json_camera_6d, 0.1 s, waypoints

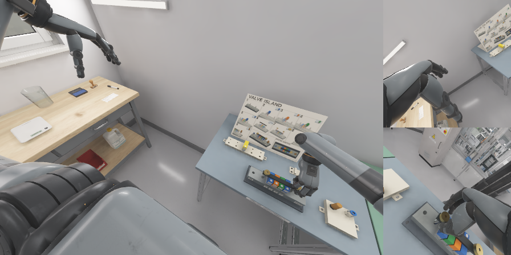R 488 268 582, 0 68 74, -37 68 -63, 33, tips 16 22 123, 26 72 124, 6 71 124, -13 40 67. L -295 -195 408, 0 68 73, -51 63 -58, 96, tips 17 13 122, 29 -106 123, 6 -107 125, -18 -107 121. Base. Camera 720, 0 -68 -73
{"right": {"position": [0.488, 0.268, 0.582], "rotation": [0.928, 0.272, -0.256, -0.373, 0.684, -0.627], "gripper": 0.033, "thumb": [0.016, 0.022, 0.123], "index": [0.026, 0.072, 0.124], "middle": [0.006, 0.071, 0.124], "ring": [-0.013, 0.040, 0.067]}, "left": {"position": [-0.295, -0.195, 0.408], "rotation": [0.860, 0.375, -0.346, -0.510, 0.632, -0.584], "gripper": 0.096, "thumb": [0.017, 0.013, 0.122], "index": [0.029, -0.106, 0.123], "middle": [0.006, -0.107, 0.125], "ring": [-0.018, -0.107, 0.121]}, "base": [0.000, 0.000, 0.000]}

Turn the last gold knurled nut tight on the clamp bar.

{"right": {"position": [0.489, 0.269, 0.583], "rotation": [0.927, 0.271, -0.260, -0.375, 0.684, -0.625], "gripper": 0.031, "thumb": [0.017, 0.024, 0.123], "index": [0.025, 0.071, 0.124], "middle": [0.006, 0.069, 0.124], "ring": [-0.013, 0.040, 0.067]}, "left": {"position": [-0.295, -0.195, 0.408], "rotation": [0.860, 0.375, -0.346, -0.510, 0.632, -0.584], "gripper": 0.096, "thumb": [0.017, 0.013, 0.122], "index": [0.029, -0.106, 0.123], "middle": [0.006, -0.107, 0.125], "ring": [-0.018, -0.107, 0.121]}, "base": [0.000, 0.000, 0.000]}
